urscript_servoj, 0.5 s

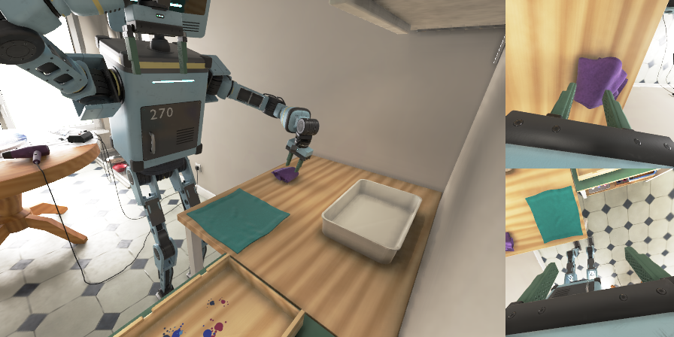R joints 131 38 -75 100 118 -115 71, 391 -183 492, 0 0 -100, 0 -100 0, 110. L joints 69 52 -62 86 75 -101 -63, 444 379 75, -27 3 -96, -96 5 27, 44. Torso joints 485. Base. Camera 968 -487 510, -61 68 -41, 74 67 2
servoj([2.2935, 0.6595, -1.3092, 1.7458, 2.0621, -2.0071, 1.2457]) # right
rq_move(0) # right
servoj([1.2078, 0.9114, -1.0879, 1.5036, 1.3176, -1.7622, -1.1073]) # left
rq_move(152) # left
set_torso([0.485])
set_base([0.000, 0.000, 0.0000])

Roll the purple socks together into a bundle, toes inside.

servoj([2.2933, 0.6574, -1.3099, 1.7424, 2.0609, -2.0075, 1.2441]) # right
servoj([1.1655, 0.8093, -1.1332, 1.2979, 1.2882, -1.7443, -1.1919]) # left
set_base([0.000, 0.000, 0.0005])
